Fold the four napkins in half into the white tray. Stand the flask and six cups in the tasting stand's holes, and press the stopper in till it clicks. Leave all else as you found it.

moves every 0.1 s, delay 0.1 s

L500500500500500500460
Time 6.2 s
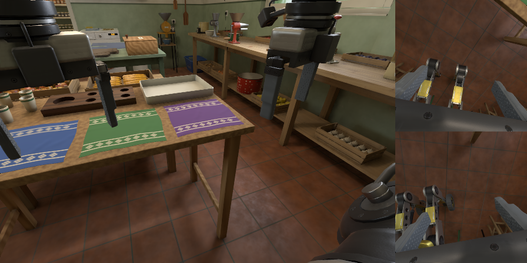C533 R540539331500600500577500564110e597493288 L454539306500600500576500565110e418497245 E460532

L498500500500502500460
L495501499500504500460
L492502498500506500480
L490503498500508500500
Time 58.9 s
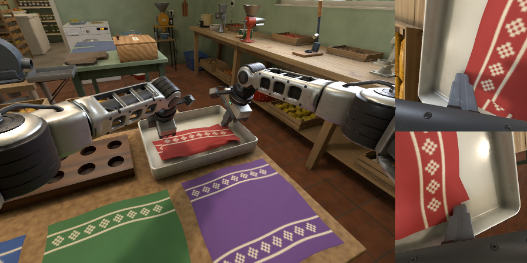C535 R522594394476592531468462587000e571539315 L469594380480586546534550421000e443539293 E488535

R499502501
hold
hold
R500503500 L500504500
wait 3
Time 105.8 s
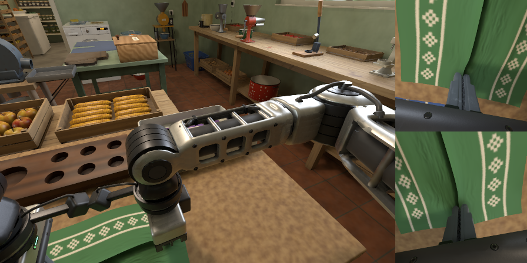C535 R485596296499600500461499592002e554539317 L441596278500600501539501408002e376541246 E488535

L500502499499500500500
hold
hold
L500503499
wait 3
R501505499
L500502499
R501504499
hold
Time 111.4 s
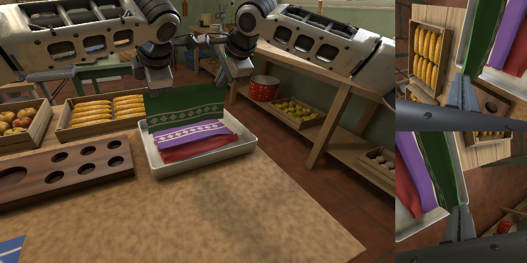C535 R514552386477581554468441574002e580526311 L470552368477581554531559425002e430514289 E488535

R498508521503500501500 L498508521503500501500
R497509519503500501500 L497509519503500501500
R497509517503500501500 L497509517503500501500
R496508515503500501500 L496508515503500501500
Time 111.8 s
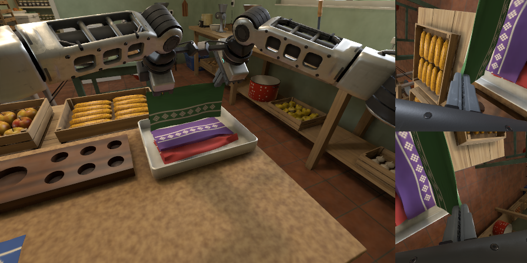C535 R513556395476578558470437572002e576529313 L470556377476578558530563428002e435518291 E488535

R497507514503501501500 L496507513503500501500
R497506512 L497506512503500501500
R498505510502500501500 L498506510502500501500
R498505508 L498505509
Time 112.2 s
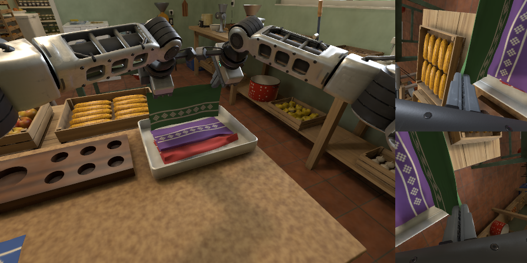C535 R512559401475576561471434570002e573531314 L468559383475575561529566431002e438521292 E488535

R499503505
hold
L500500500
R500500500
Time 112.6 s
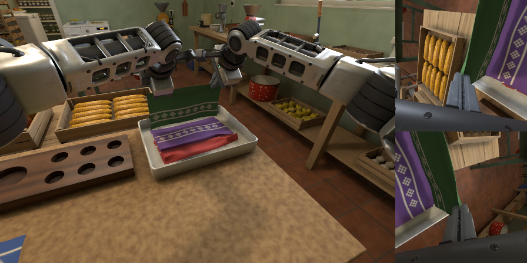C535 R512560403474575561471434569002e571532315 L468560384474575561529566431002e440523292 E488535

hold
hold
hold
hold
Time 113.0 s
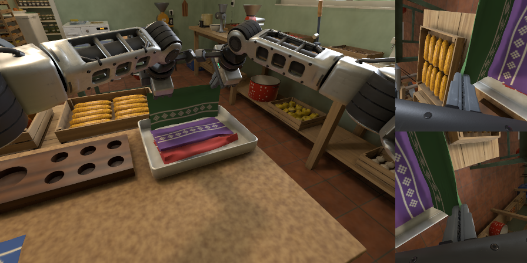C535 R512560403474575561471434569002e571532315 L468560384474575561529566431002e440523292 E488535

hold
hold
hold
hold
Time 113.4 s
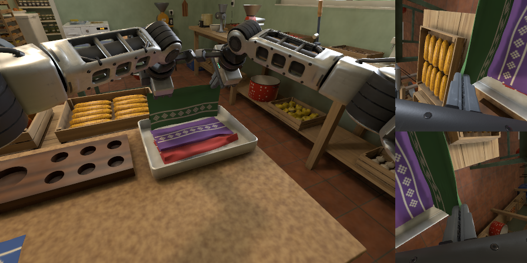C535 R512560403474575561471434569002e571532315 L468560384474575561529566431002e440523292 E488535

hold
hold
hold
hold
R500502500 L500503500
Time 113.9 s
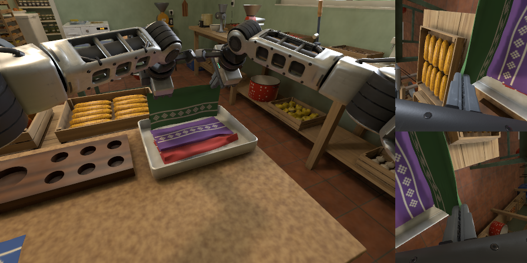C535 R512560403474575561471434569002e571532315 L468560384474575561529566431002e440523292 E488535

R500504500 L500506500
R500506501499500500500 L499508501499500500500
R500508500e499499501 L499509500
R500509499498500499500 L501510499499500499500
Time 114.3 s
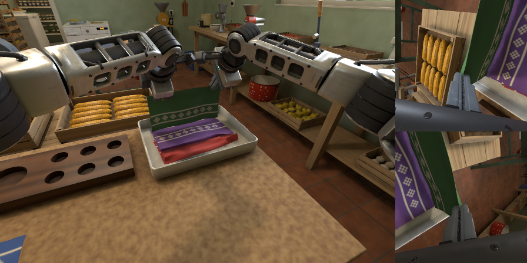C535 R511562403474575560471434570002e571533315 L468562385474575560529566430002e440524292 E488535

R501509497498500499500 L501510497498500499500
R502511494498500499500 L502510494497500499500
R504511491497500499500 L504510491497500499500
R505510490497500499500 L504510490497500499500
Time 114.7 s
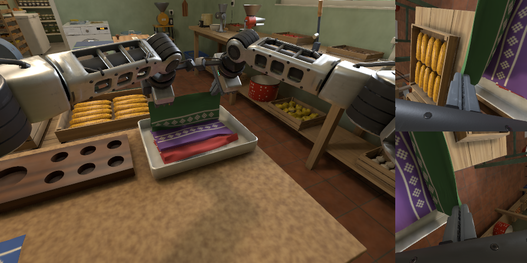C535 R512567401476578558470437572002e571533314 L468567383476578558530563428002e440526292 E488535

R504510489497500499500 L504510489497500499500
R505511489497500498500 L505511489497500499500
R505511489497500498500 L505511489497500499500e495501499
R504511489497500499500 L504511489497500498500e495499500
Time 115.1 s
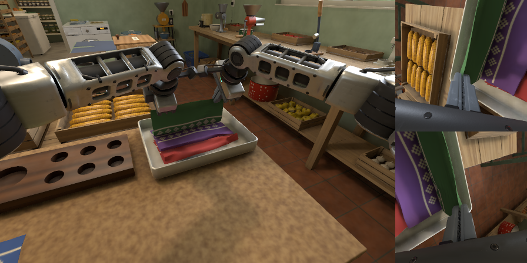C535 R514571396477581555469441574002e575535314 L471571378477581555531559426002e437527292 E488535

R505511489497500499500 L504510489497500498500
R505511489497500499500 L505510489497500499500
R505511489497500499500 L505511489497500499500
R505511489497500499500 L504511489497500499500
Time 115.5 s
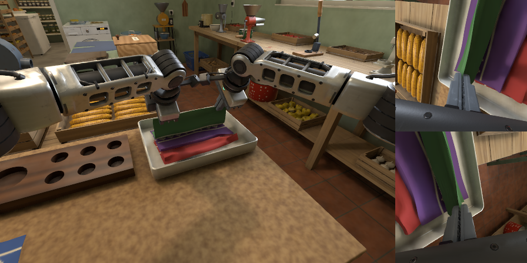C535 R516576391479583551468445577002e578536312 L473576373479583551532555423002e435528292 E488535

R504510489497500499500 L504511489497500499500
R504510489497500498500 L505511489497500499500
R505511489497500498500 L505510489497500499500
R505511489497500499500 L505510489497500499500
